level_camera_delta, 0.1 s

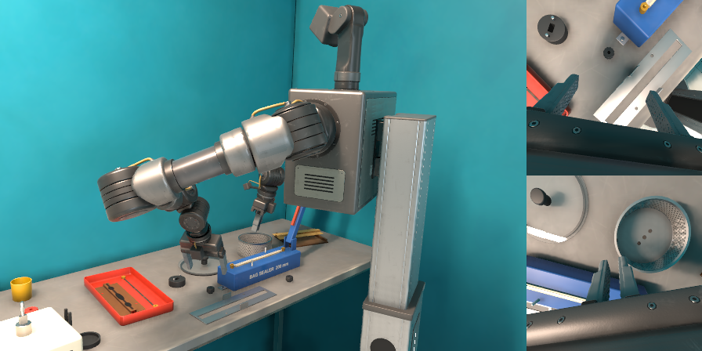R -8 526 1634, -25 97 8, 31 0 95, 14. L -146 536 1274, 12 90 43, 96 0 -26, 97. Base. Camera 656, 1 20 98, 100 -4 0

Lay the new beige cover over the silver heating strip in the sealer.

R519497562503555504500 L500500500 B500500500
